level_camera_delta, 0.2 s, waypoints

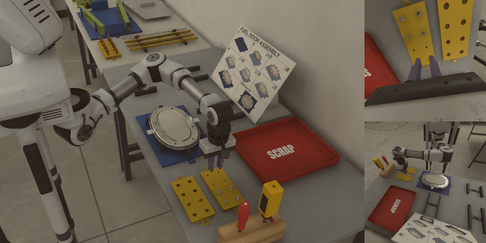R 119 850 836, 0 100 0, -92 0 -39, 22. Base. Camera 1788, 1 62 79, 100 -1 0

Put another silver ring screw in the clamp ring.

R512509458500500498500 B500500500
